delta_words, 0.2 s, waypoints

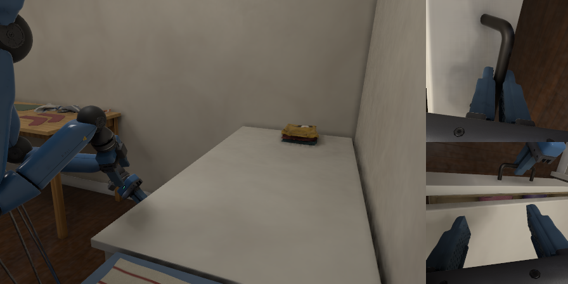R -284 372 901, 18 88 45, -1 -46 89, 71. L -251 578 1083, 72 64 -28, -59 77 23, 12. Base. Camera 1287, 1 28 96, 100 -2 0

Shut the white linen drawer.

R right 3 near 4 tipaway 0 L right 19 near 8 cw 1 close 12 B500500500
